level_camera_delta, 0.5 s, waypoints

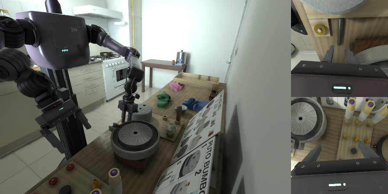R -236 319 361, 48 87 -13, -26 0 -97, 110. L -110 456 643, -14 97 -20, 80 -1 -59, 32. Base. Camera 537, 0 42 91, 100 -1 0

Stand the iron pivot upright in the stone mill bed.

R500500500 L502513502500495502500 B500500500
